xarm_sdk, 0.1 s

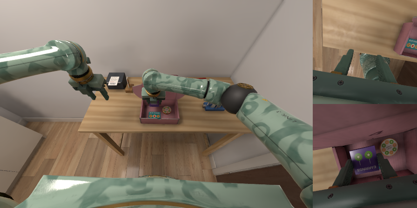R 505 27 927, 26 -1 -97, 1 -100 1, 53. L 438 270 1034, 9 -1 -100, 0 -100 1, 50. Base. Head 2 53. Camera 126 3 1409, 60 2 -80, 4 -100 0
right.set_servo_cartesian([504.9, 27.4, 926.6, 179.4, -14.9, 0.8])
right.set_gripper_position(409)
left.set_servo_cartesian([438.0, 270.0, 1034.5, 179.5, -5.3, 0.0])
left.set_gripper_position(389)
base.move(0.0, 0.0, 0.0)
head.move(2.0, 53.0)

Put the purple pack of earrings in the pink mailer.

right.set_servo_cartesian([505.8, 27.3, 923.4, 179.5, -14.9, 0.7])
right.set_gripper_position(393)
left.set_servo_cartesian([437.9, 269.8, 1034.4, 179.5, -5.3, 0.0])
